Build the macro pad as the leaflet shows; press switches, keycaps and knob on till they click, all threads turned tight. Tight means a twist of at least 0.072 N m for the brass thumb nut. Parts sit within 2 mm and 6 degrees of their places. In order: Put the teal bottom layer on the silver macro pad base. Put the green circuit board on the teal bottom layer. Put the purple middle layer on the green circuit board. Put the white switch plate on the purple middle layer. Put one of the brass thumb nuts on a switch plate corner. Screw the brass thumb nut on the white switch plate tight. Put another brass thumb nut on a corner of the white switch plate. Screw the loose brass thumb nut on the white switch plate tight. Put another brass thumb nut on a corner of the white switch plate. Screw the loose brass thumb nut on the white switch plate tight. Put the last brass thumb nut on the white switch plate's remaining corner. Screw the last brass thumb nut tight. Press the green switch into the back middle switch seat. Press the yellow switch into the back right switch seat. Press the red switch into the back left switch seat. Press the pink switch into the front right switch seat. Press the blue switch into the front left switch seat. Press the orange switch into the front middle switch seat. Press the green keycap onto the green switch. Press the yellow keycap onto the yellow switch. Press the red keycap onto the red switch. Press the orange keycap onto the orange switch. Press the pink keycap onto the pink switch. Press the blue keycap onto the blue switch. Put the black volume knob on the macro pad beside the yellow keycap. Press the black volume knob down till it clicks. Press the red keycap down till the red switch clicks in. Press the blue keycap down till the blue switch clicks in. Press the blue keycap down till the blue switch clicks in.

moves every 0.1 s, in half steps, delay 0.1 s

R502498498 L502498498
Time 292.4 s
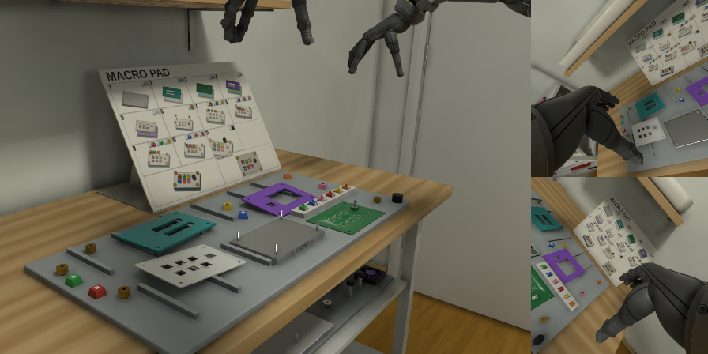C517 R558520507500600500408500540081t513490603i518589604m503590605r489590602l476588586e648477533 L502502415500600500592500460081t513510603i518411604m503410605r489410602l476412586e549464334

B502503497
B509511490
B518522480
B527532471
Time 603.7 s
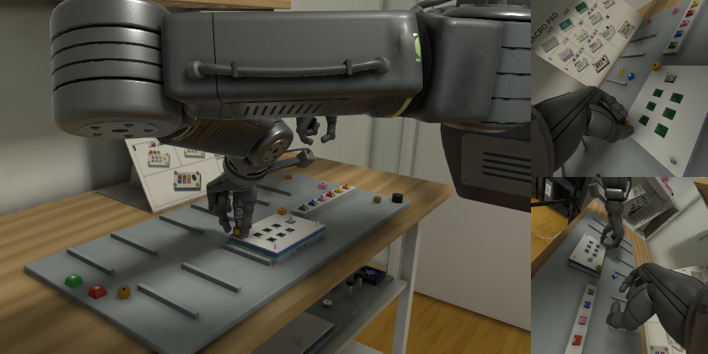C517 R526553480500600500415500447010t515523590i514556591m506536562r492534555l482533550e614491515 L491576431500600500544500410014t518475605i520447606m500450605r492465551l482466546e471507344

Lt495491498i498509498m503504499
Lr500500501
Lt495491498i500508498
Lt496490497m502502498
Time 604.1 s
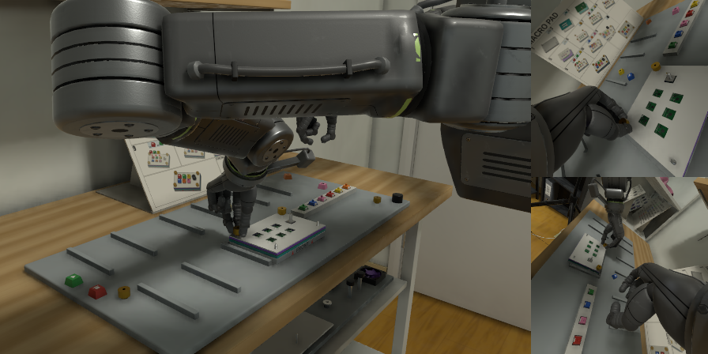C517 R526553480500600500415500448010t515523590i514556591m506536562r492534555l482533550e614491515 L491576431500600500544500410007t515472605i517451606m503453605r492465552l482466547e471507344

Lt496490497i501508498m502502498
Li501509498m502502498l500500501
Lt497489497m502503498
Li499509498m502503498
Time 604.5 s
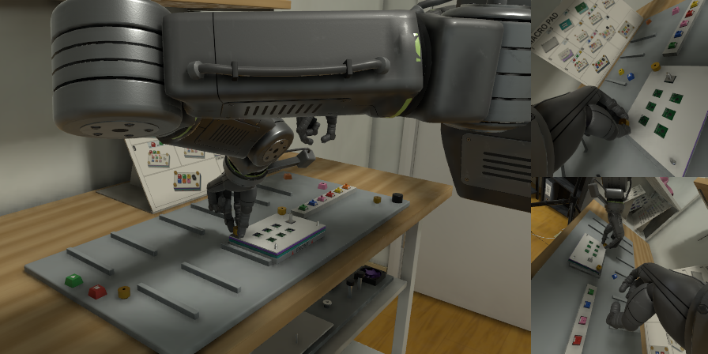C517 R527553480500600500415500448010t515523590i514556591m506536562r492534555l482533550e614491515 L491576431500600500544500410008t512472605i520452607m505451605r492465552l482466547e471507344

hold
Lt499501500i502501500m501498500
Lt499504500i505499500m499495500
Lt499504500i505498500m499495500
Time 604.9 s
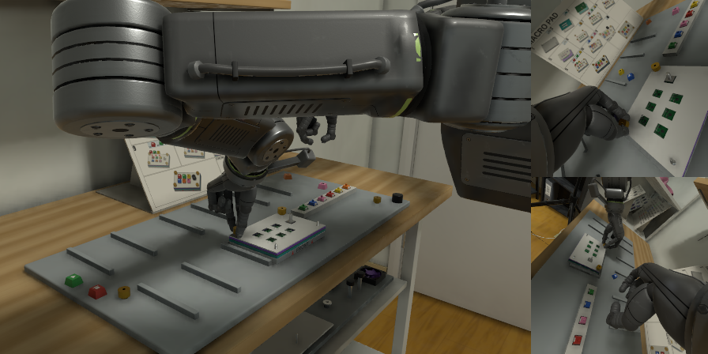C517 R527553481500600500415500448010t515523590i514556591m506536562r492534555l482533550e614491515 L491576431500600500544500410008t509472605i522455606m508449605r492465552l481466548e471507344

Lt501504500i503497500m497497500
Lt505502500i499494500m495501500
Lt508501500i497491500m493504500
Lt508499500i496491500m495505500
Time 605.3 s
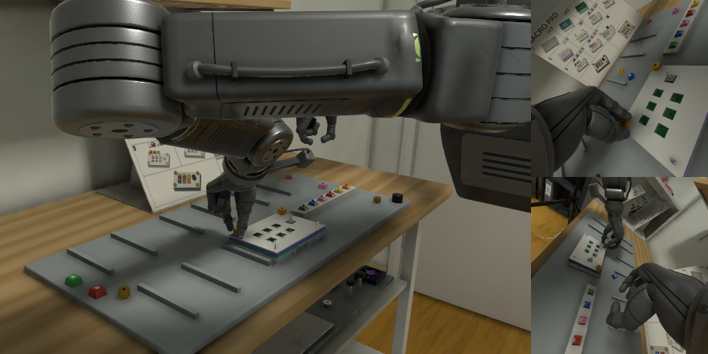C517 R526553480500600500415500447010t515523590i514556591m506536562r492534555l482533550e614491515 L491576431500600500544500410014t510477605i524455606m505445605r492465552l481466548e471507344

Lt505496499i496496499m498505499
Lt501492499i496502499m501506499
Lt498488497i497508498m503507498
Lt495490498i498510498m503505499
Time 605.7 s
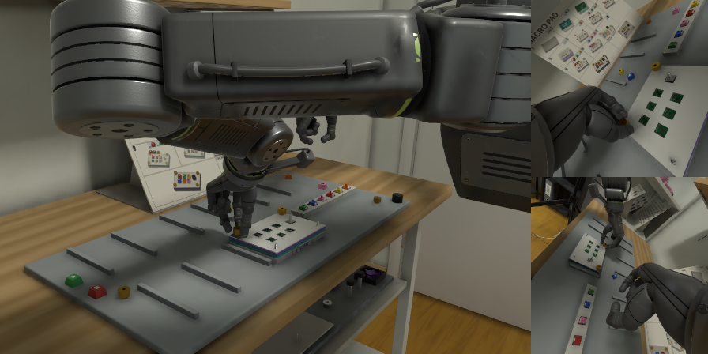C517 R526553480500600500415500447010t515523590i514556591m506536562r492534555l482533550e614491515 L491576431500600500544500410011t517473605i519448606m500451605r492465552l481466548e471507344

hold
Lm502502499
Lt496491498i500508498m502502499
Lt496490497
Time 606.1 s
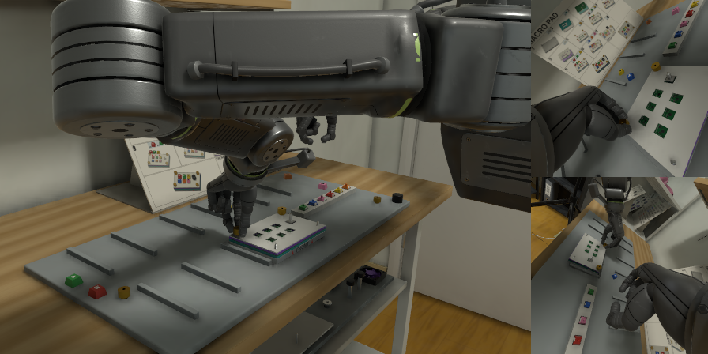C517 R527553481500600500415500448010t515523590i514556591m506536562r492534555l482533550e614491515 L491576431500600500544500410008t514472605i518451606m503453605r492465552l481466548e471507344

Li500508498m502502498
Lt497489497i500508498m502502498
Li500509498m502503498
Lt498489497m502503498
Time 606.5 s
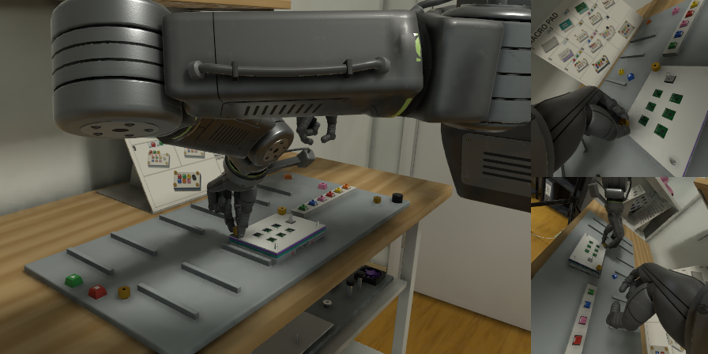C517 R527553480500600500415500448010t515523590i514556591m506536562r492534555l482533550e614491515 L491576431500600500544500410008t511472605i520453606m506451605r492465552l481466548e471507344

Lt499500500i501502500m502499500
Lt499502500i503500500m500497500
Lt499505500i504498500m498495500
Lt500504500i504497500
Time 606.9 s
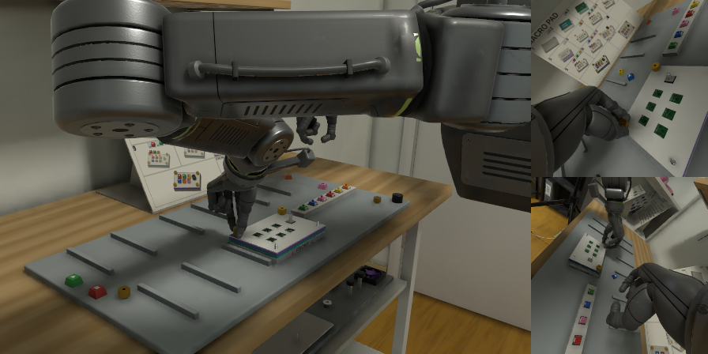C517 R527553480500600500415500448010t515523590i514556591m506536562r492534555l482533550e614491515 L491576431500600500544500410009t508473605i522455606m508448605r492465552l481466548e471507344

Lt503503500i501495500m496499500
Lt507501500i498492500m494503500
Lt509500500i496491500m494505500
Lt507498500m496505500
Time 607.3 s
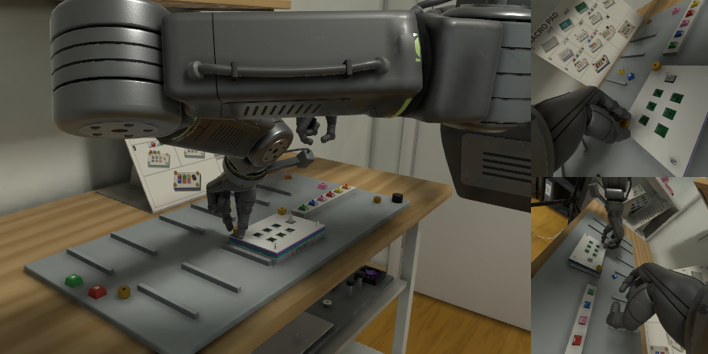C517 R526553480500600500415500447010t515523590i514556591m506536562r492534555l482533550e614491515 L491576431500600500544500410015t511477605i524453607m504446605r492465552l481466548e471507344

Lt503494499i496500499m499506499
Lt499489498i496507499m502507498
Lt497487497i497510498m504507498
Lt495491498i498509498m503504499
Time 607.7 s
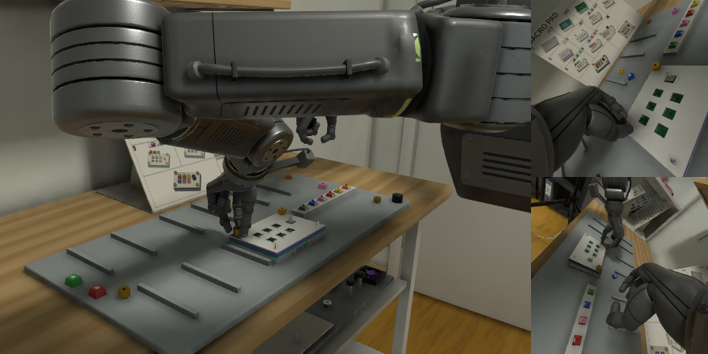C517 R526553480500600500415500447010t515523590i514556591m506536562r492534555l482533550e614491515 L491576431500600500544500410009t517472605i519449606m500453604r492465552l481466548e471507344

Lm502502500
Lt495491498i500508498m502501499
Li501508498
Lt496490497i501508498m502502498
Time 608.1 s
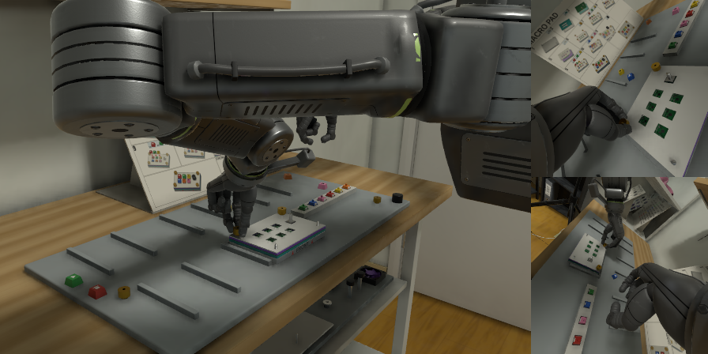C517 R527553481500600500415500448010t515523590i514556591m506536562r492534555l482533550e614491515 L491576431500600500544500410008t514472605i517451606m503453605r492465552l481466548e471507344

Lt497489497i500509498m502502498
Li500509498m502503498
Lt498489497m502503498
hold
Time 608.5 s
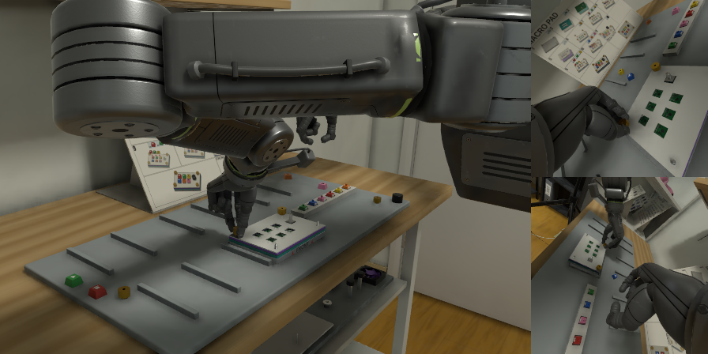C517 R527553480500600500415500448010t515523590i514556591m506536562r492534555l482533550e614491515 L491576431500600500544500410008t510472605i521453607m506450605r492465552l481466548e471507344

Lt499501500i502500500m501498500
Lt499504500i504498500m499495500
Lt500505500i504498500m498495500
Lt502504500i502496500m496497500
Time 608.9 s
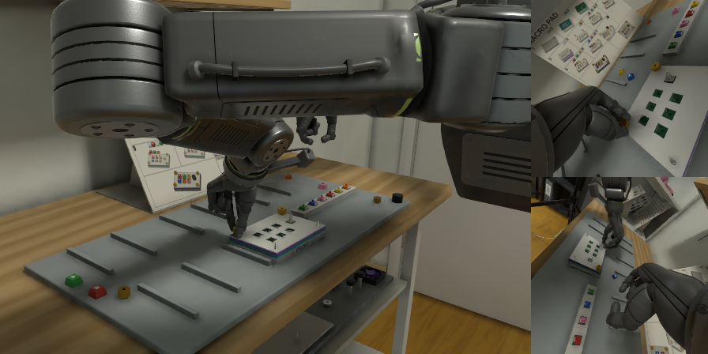C517 R527553480500600500415500447010t515523590i514556591m506536562r492534555l482533550e614491515 L491576431500600500544500410010t508473605i523455606m508448605r492465552l481466548e471507344

Lt506502500i499494500m494501500
Lt509500500i496493500m493504500
Lt508499500i495494500m495505500
Lt504496500i495499500m498506500
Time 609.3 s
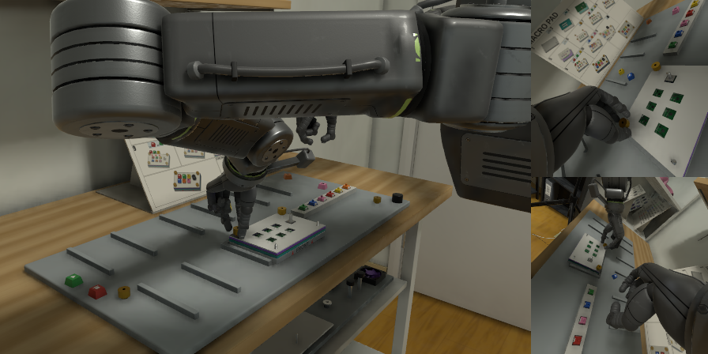C517 R526553480500600500415500447010t515523590i514556591m506536562r492534555l482533550e614491515 L491576431500600500544500410016t513476605i524449606m502446605r492465552l481466548e471507344

Lt500491498i496505499m502507499
Lt497487497i497510498m504508498
Lt495490498i498510498m504505499
Lm502502499
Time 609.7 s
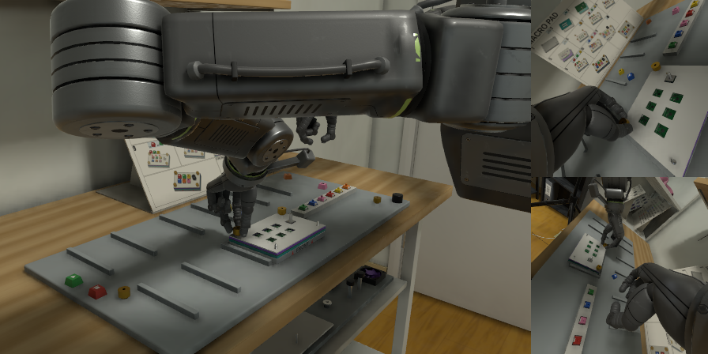C517 R526553480500600500415500447010t515523590i514556591m506536562r492534555l482533550e614491515 L491576431500600500544500410007t517472605i518450606m501454604r492465552l481466548e471507344

Lt496491498i500508498m502502499
Lt496491497m502502498
Lt496490497i501508498
Li500508498m502502498
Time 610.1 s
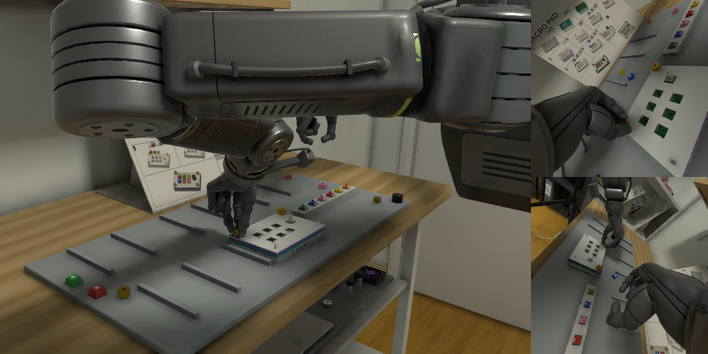C517 R527553480500600500415500448010t515523590i514556591m506536562r492534555l482533550e614491515 L491576431500600500544500410008t514472605i519451606m504452605r492465552l481466548e471507344

Lt497489497i500509498
Lm502503498
Li499508498
Lt499500500i501501500m501498500
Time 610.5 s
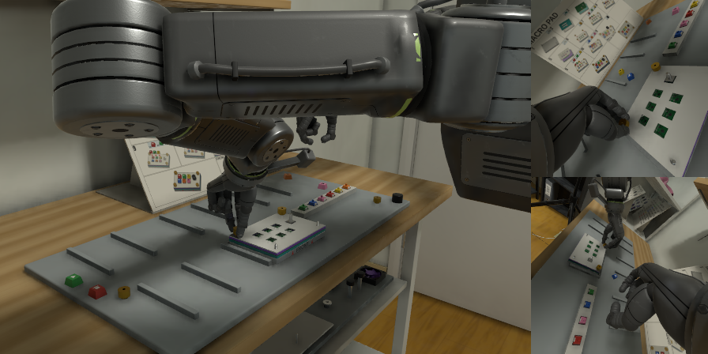C517 R527553480500600500415500448010t515523590i514556591m506536562r492534555l482533550e614491515 L491576431500600500544500410007t510472605i521454606m507450605r492465552l481466548e471507344

Lt499503500i504500500m500496500
Lt499505500i504498500m499495500
Lt501504500i503498500m497497500
Lt504503500i500495500m495500500
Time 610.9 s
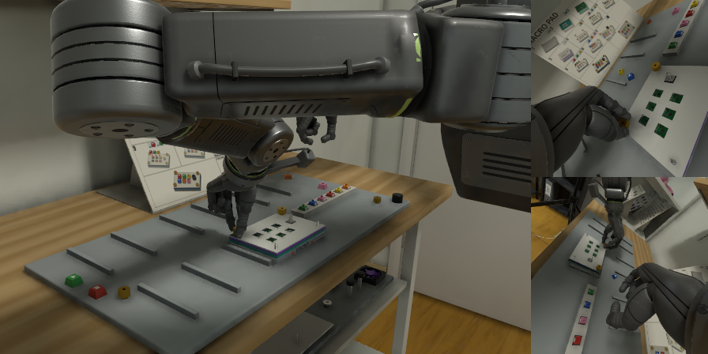C517 R526553480500600500415500447010t515523590i514556591m506536562r492534555l482533550e614491515 L491576431500600500544500410011t508474605i524454606m508446605r492465552l481466548e471507344

Lt508501500i497493500m493503500
Lt509499500i495493500m494505500
Lt506497500i495497500m497505500
Lt501493499i496503499m501506499
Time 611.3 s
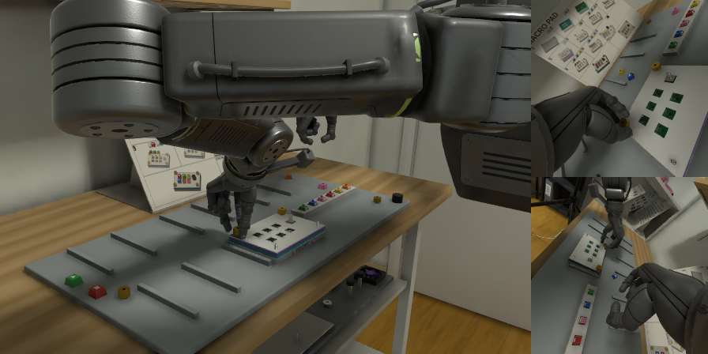C517 R526553480500600500415500447010t515523590i514556591m506536562r492534555l482533550e614491515 L491576431500600500544500410017t515477605i522448606m500448605r492465552l481466548e471507344

Lt498488498i496508499m503507498
Lt497487497i497509498m504507498
Lt495491498i499508498m503503499
Li500508498
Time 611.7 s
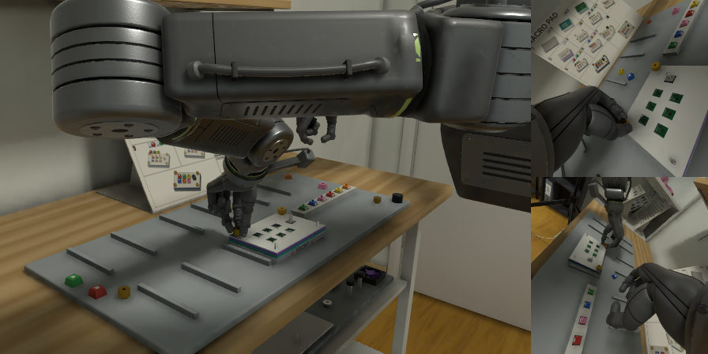C517 R527553480500600500415500448010t515523590i514556591m506536562r492534555l482533550e614491515 L491576431500600500544500410007t516471605i517450606m502454604r492465552l481466548e471507344

Lm501502499
Lt496490497i500508498m501502499
Li500508498m502502498
Lt497489497i501509498m503502498
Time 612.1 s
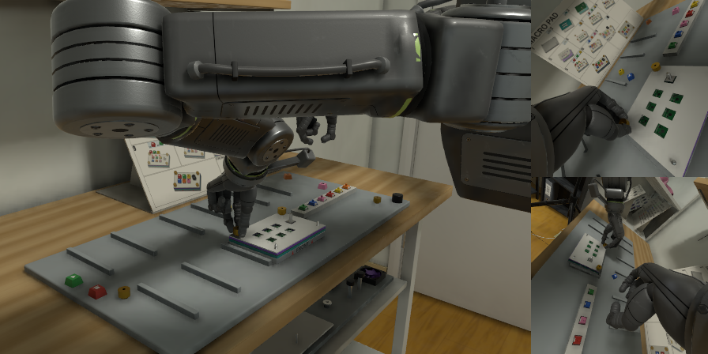C517 R527553481500600500415500448010t515523590i514556591m506536562r492534555l482533550e614491515 L491576431500600500544500410008t513472605i518451606m504452605r492465552l481466548e471507344

Lt497489497
Li500509498m502503498
hold
Lt499502500i502500500m500497500
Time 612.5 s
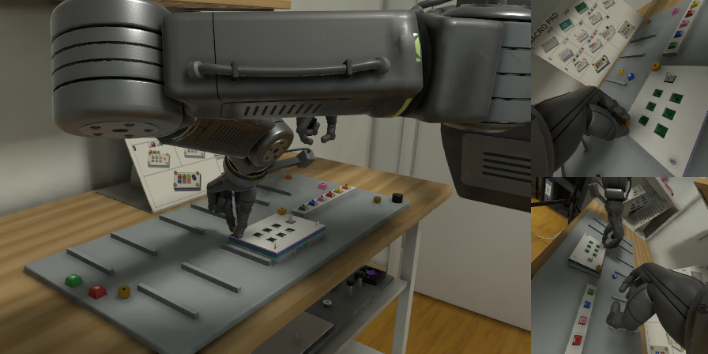C517 R527553480500600500415500448010t515523590i514556591m506536562r492534555l482533550e614491515 L491576431500600500544500410007t509472605i522455606m508450605r492465552l481466548e471507344

Lt499505500i504498500m499495500
Lt500505500i504497500m498495500
Lt503504500i502495500m496498500
Lt507502500i499492500m494502500
